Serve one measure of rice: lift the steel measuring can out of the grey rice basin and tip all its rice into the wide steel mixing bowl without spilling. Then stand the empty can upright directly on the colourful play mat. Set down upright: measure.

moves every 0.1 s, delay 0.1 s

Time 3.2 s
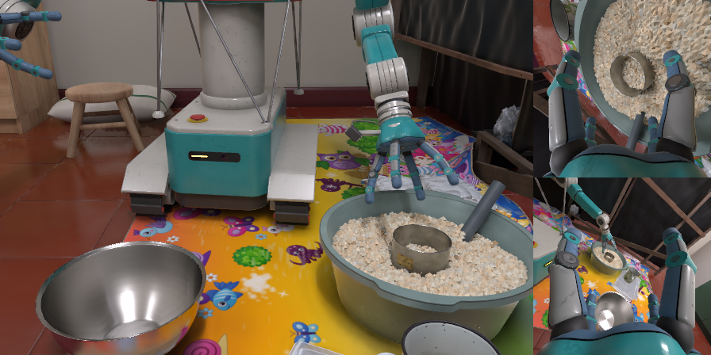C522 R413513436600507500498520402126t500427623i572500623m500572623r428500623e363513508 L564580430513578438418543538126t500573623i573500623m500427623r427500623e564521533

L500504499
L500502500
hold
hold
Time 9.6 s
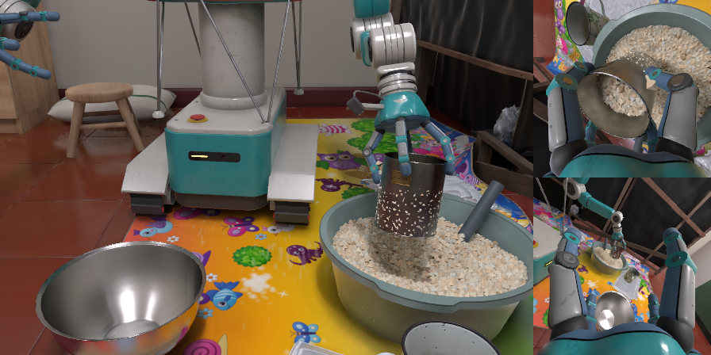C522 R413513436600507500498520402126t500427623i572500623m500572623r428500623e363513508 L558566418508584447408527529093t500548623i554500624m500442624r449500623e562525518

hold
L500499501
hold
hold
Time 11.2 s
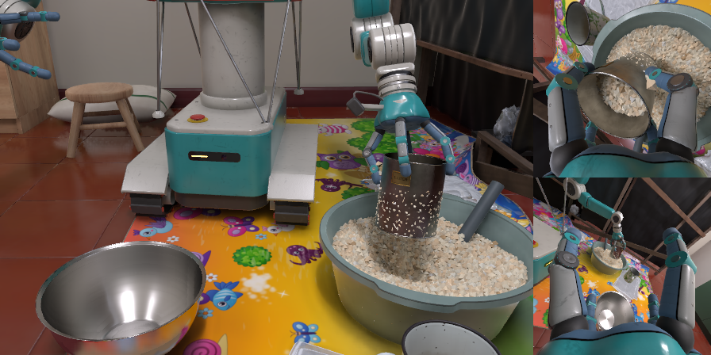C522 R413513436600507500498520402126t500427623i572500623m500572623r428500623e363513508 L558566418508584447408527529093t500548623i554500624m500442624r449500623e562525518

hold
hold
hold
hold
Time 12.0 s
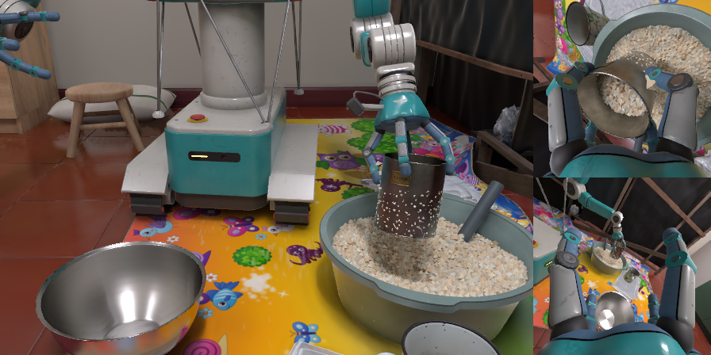C522 R413513436600507500498520402126t500427623i572500623m500572623r428500623e363513508 L558566418508584447408527529093t500548623i554500624m500442624r449500623e562525518

hold
hold
hold
hold
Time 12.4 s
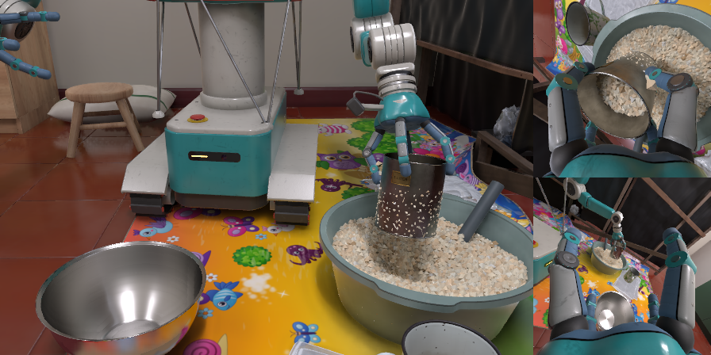C522 R413513436600507500498520402126t500427623i572500623m500572623r428500623e363513508 L558566418508584447408527529093t500548623i554500624m500442624r449500623e562525518

hold
hold
hold
hold
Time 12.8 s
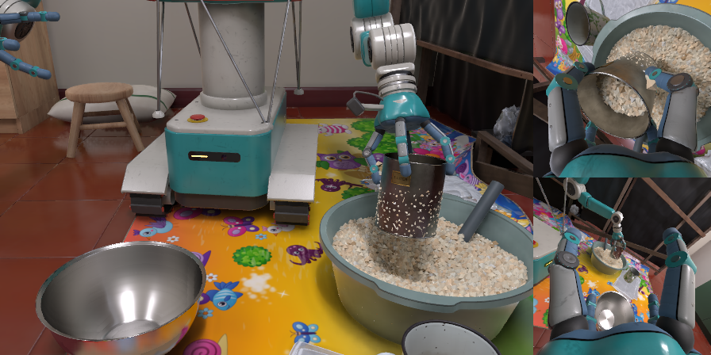C522 R413513436600507500498520402126t500427623i572500623m500572623r428500623e363513508 L558566418508584447408527529093t500548623i554500624m500442624r449500623e562525518

hold
hold
hold
hold
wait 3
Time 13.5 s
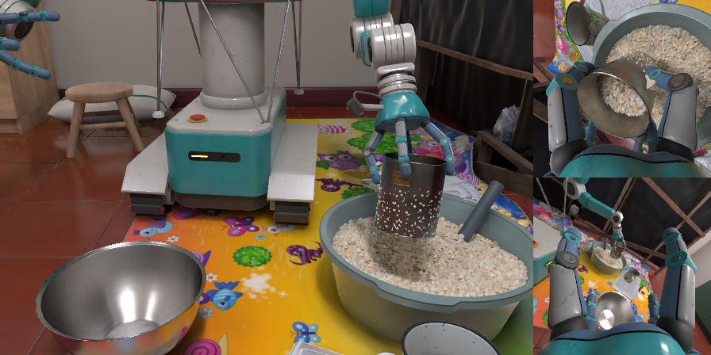C522 R413513436600507500498520402126t500427623i572500623m500572623r428500623e363513508 L558566418508584447408527529093t500548623i554500624m500442624r449500623e562525518

hold
hold
hold
hold
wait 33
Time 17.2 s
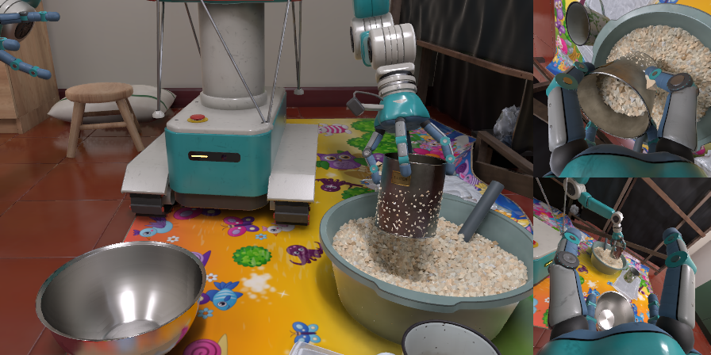C522 R413513436600507500498520402126t500427623i572500623m500572623r428500623e363513508 L558566418508584447408527529093t500548623i554500624m500442624r449500623e562525518

hold
hold
hold
hold
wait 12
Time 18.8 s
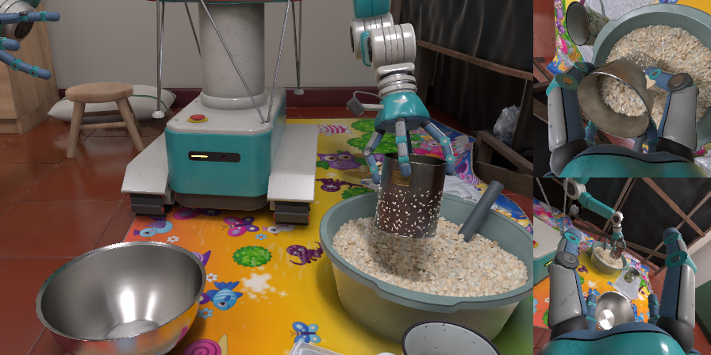C522 R413513436600507500498520402126t500427623i572500623m500572623r428500623e363513508 L558566418508584447408527529093t500548623i554500624m500442624r449500623e562525518

hold
hold
hold
hold
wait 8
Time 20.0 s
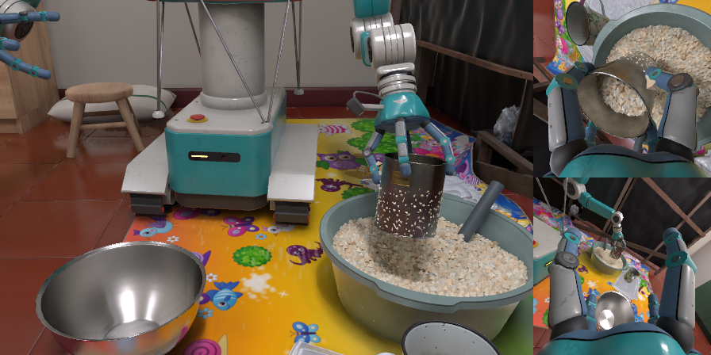C522 R413513436600507500498520402126t500427623i572500623m500572623r428500623e363513508 L558566418508584447408527529093t500548623i554500624m500442624r449500623e562525518

hold
hold
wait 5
L496498500499500501500
L491497499500499502500
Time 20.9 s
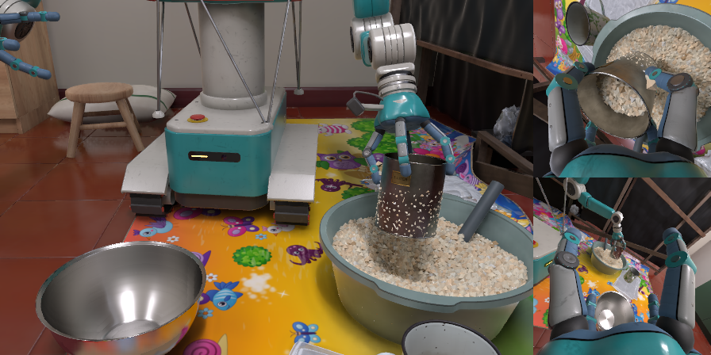C522 R413513436600507500498520402126t500427623i572500623m500572623r428500623e363513508 L558566418508584447408526529093t500548623i554500624m500441623r449500623e562525518

L482496496501498504500
L476495495501497505500
L467494493501497507500
L461492492502496509500
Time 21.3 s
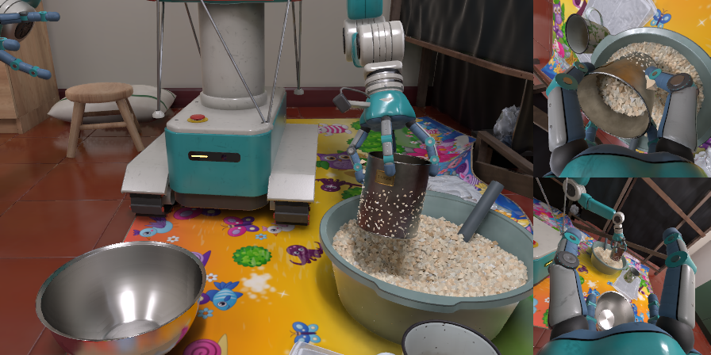C522 R413513436600507500498520402126t500427623i572500623m500572623r428500623e363513508 L548565416504586449405519526093t500548623i554500624m500441623r449500623e555527514

L453491490503495511500e472503481
L450492490504494511500e469502480
L448493489503494511500t500474494i451500485m500547490r544500487e466500480
L448494489503494512500e466498482
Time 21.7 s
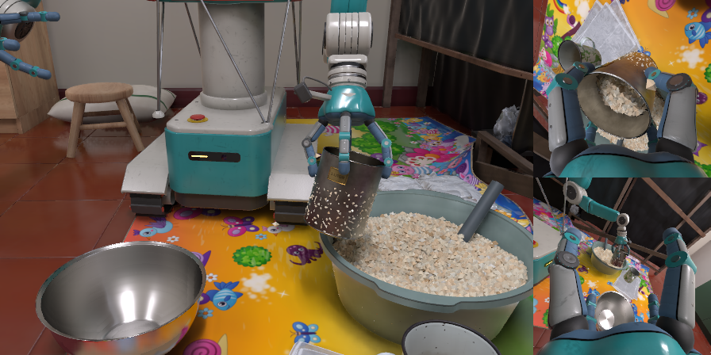C522 R413514436600507500498520402126t500427623i572500623m500572623r428500623e363513508 L527563411494589454402502518092t500547623i554500624m500442623r449500623e541528506

L447495489503494512500e475497481
L448497490503494512500e482496480
L449499490504494512500e486496479
L448499489504494512500e488496478
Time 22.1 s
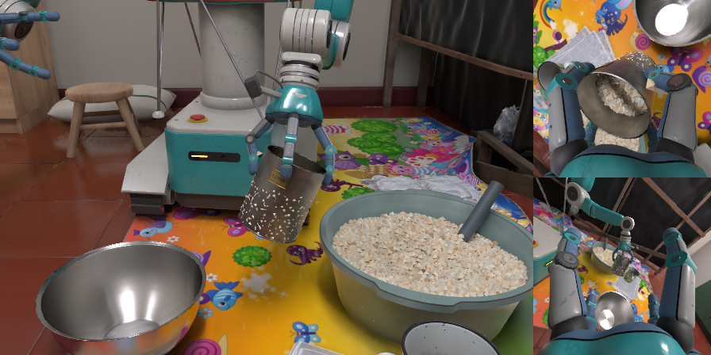C522 R413513436600507500498520402126t500427623i572500623m500572623r428500623e363513508 L504562407482589459402484508092t500547623i554500624m500442623r449500623e532526498

L448500489503494513500e490496477
L448500489503494513500e491495477
L450501490504493513500e490494477
L450502490504493514500e490492476
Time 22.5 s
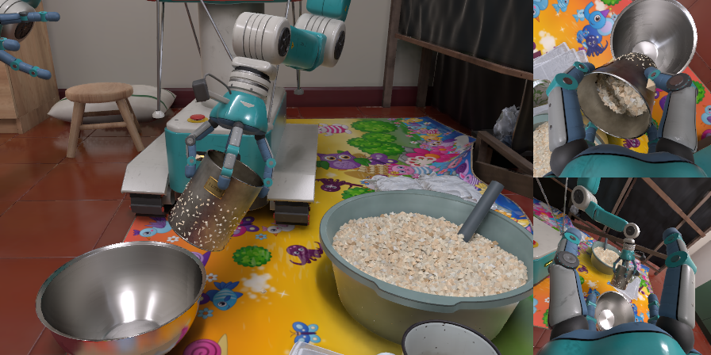C522 R413513436600507500498520402126t500427623i572500623m500572623r428500623e363513508 L481563402470588462406467497092t500547623i554500624m500442623r449500623e527524488

L449503490504492515500e486491478
L449503489504492516500e486490478
L452503491504493515500e489489477
L458503492503494514500e490489478
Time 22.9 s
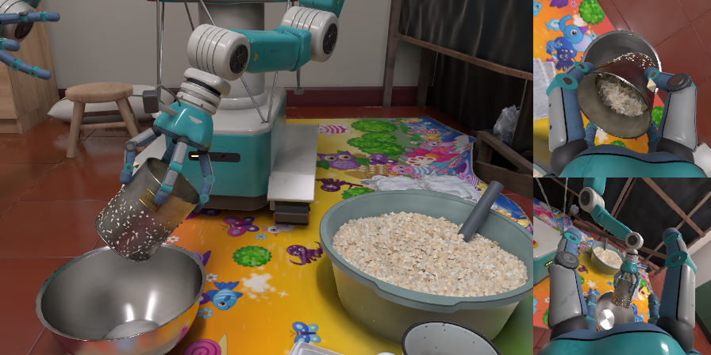C522 R413513436600507500498520402126t500427623i572500623m500572623r428500623e363513508 L459566398457583464416449483091t500546623i554500624m500441623r449500623e522519477

L466502493503494511500e491490482
L473501495502495509500e493492484
L482499496501497507500e495494490
L489499497500499505500e495496495
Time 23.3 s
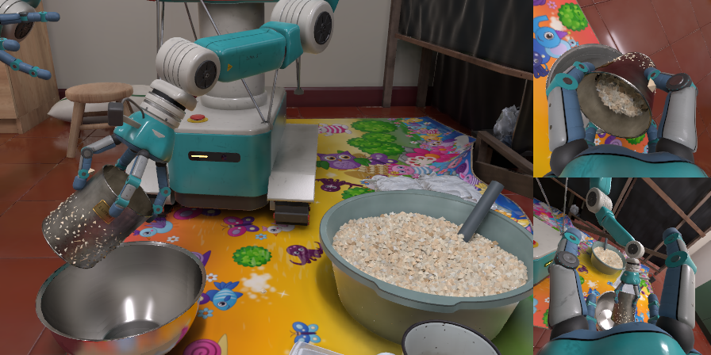C522 R413513436600507500498520402126t500427623i572500623m500572623r428500623e363513508 L446567395449578464425439475091t500546623i554500623m500441623r450500623e518515471

Le497499498
L499498500
L501498500500500501500
hold
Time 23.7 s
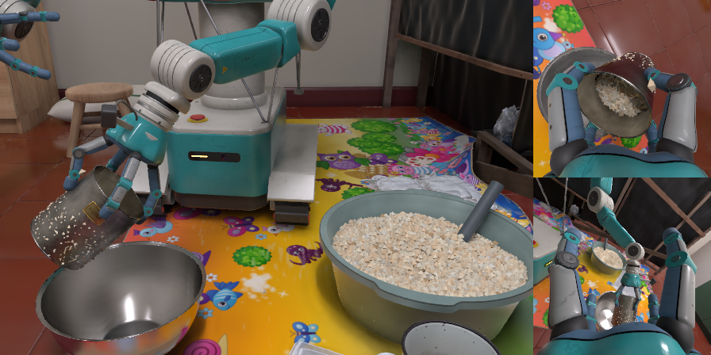C522 R413513436600507500498520402126t500427623i572500623m500572623r428500623e363513508 L445567395448578465426438475091t500546623i554500624m500441623r450500623e517514470

hold
hold
hold
L500498500
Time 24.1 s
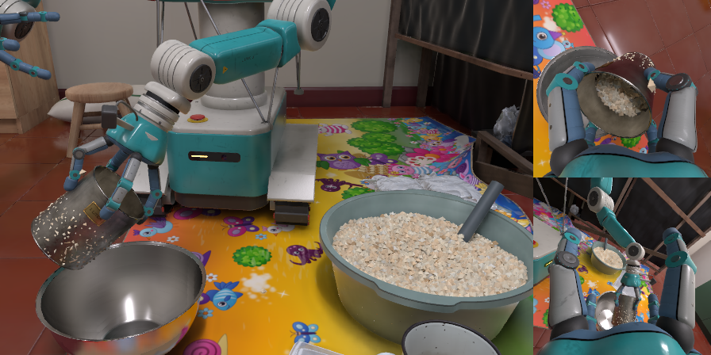C522 R413513436600507500498520402126t500427623i572500623m500572623r428500623e363513508 L445567395448578465426438474091t500546623i554500624m500441623r450500623e517514470

L500498500499499502500
hold
L500498500
hold
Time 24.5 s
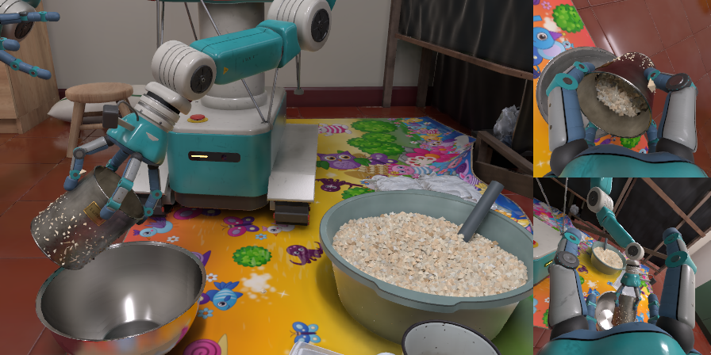C522 R413513436600507500498520402126t500427623i572500623m500572623r428500623e363513508 L445567395447577464426438474091t500546623i554500624m500441623r450500623e517515470

hold
hold
hold
hold
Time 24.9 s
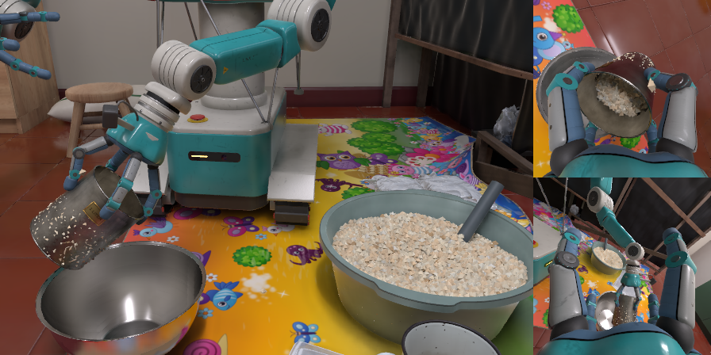C522 R413513436600507500498520402126t500427623i572500623m500572623r428500623e363513508 L445567395447577464426437474091t500546623i554500623m500441623r450500623e517514470

hold
hold
hold
hold
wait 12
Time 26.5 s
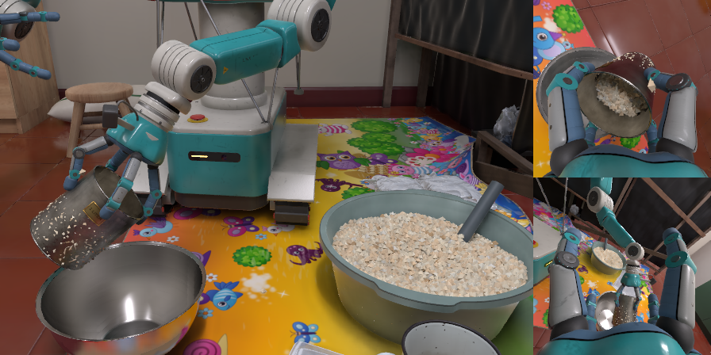C522 R413513436600507500498520402126t500427623i572500623m500572623r428500623e363513508 L445567395447577464426437474091t500546623i554500623m500441623r450500623e517515470

hold
hold
hold
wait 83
L500498500e506501494
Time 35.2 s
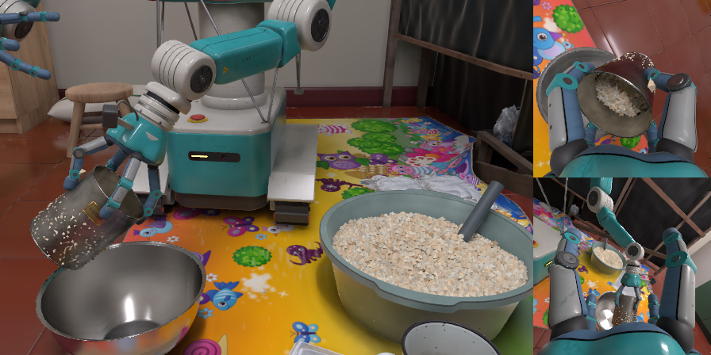C522 R413513436600507500498520402126t500427623i572500623m500572623r428500623e363513508 L445567395447577464426437474091t500546623i554500623m500441623r450500623e517514470

Le512500489
Le513500488
L500498501e516500485
L501498500e519500482
